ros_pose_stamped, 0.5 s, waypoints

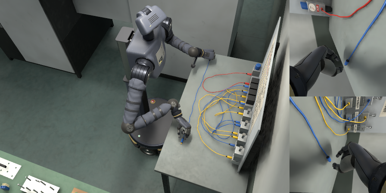R 376 -387 46, -2 -71 -71, 100 -2 0, 12, tips 15 28 124, 15 66 125, 6 43 74, -10 40 66, -22 39 59. L 396 333 46, 2 71 -71, -100 3 0, 11, tips 15 -28 124, 15 -66 125, 7 -44 74, -10 -40 66, -22 -39 60. Base. Camera 582 -1163 1689, -27 50 -82, 94 34 -11
right_pose: {position: {x: 0.3764, y: -0.3873, z: 0.0459}, orientation: {x: 0.660, y: 0.647, z: -0.274, w: 0.265}}
right_gripper: {position: 0.0117}
right_thumb: {thumb_x: 0.0151, thumb_y: 0.0278, thumb_z: 0.1243}
right_index: {index_x: 0.0154, index_y: 0.0658, index_z: 0.1251}
right_middle: {middle_x: 0.0062, middle_y: 0.0432, middle_z: 0.0737}
right_ring: {ring_x: -0.0098, ring_y: 0.0398, ring_z: 0.0662}
right_little: {little_x: -0.0216, little_y: 0.0392, little_z: 0.0592}
left_pose: {position: {x: 0.3959, y: 0.3331, z: 0.0458}, orientation: {x: -0.643, y: 0.663, z: 0.268, w: 0.275}}
left_gripper: {position: 0.0115}
left_thumb: {thumb_x: 0.0153, thumb_y: -0.0283, thumb_z: 0.1244}
left_index: {index_x: 0.0152, index_y: -0.0656, index_z: 0.1253}
left_middle: {middle_x: 0.0067, middle_y: -0.0439, middle_z: 0.0740}
left_ring: {ring_x: -0.0103, ring_y: -0.0404, ring_z: 0.0658}
left_little: {little_x: -0.0218, little_y: -0.0392, little_z: 0.0598}
base: {forward: 0.0000, left: 0.0000, turn_left: 0.000}

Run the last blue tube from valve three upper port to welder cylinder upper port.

right_pose: {position: {x: 0.3760, y: -0.3863, z: 0.0220}, orientation: {x: 0.660, y: 0.648, z: -0.274, w: 0.265}}
right_gripper: {position: 0.0116}
right_thumb: {thumb_x: 0.0154, thumb_y: 0.0277, thumb_z: 0.1243}
right_index: {index_x: 0.0153, index_y: 0.0655, index_z: 0.1250}
right_middle: {middle_x: 0.0061, middle_y: 0.0433, middle_z: 0.0740}
right_ring: {ring_x: -0.0098, ring_y: 0.0398, ring_z: 0.0664}
right_little: {little_x: -0.0214, little_y: 0.0392, little_z: 0.0593}
left_pose: {position: {x: 0.3958, y: 0.3320, z: 0.0220}, orientation: {x: -0.635, y: 0.671, z: 0.264, w: 0.278}}
left_gripper: {position: 0.0114}
left_thumb: {thumb_x: 0.0151, thumb_y: -0.0284, thumb_z: 0.1244}
left_index: {index_x: 0.0153, index_y: -0.0659, index_z: 0.1255}
left_middle: {middle_x: 0.0066, middle_y: -0.0440, middle_z: 0.0742}
left_ring: {ring_x: -0.0104, ring_y: -0.0405, ring_z: 0.0654}
left_little: {little_x: -0.0215, little_y: -0.0392, little_z: 0.0599}
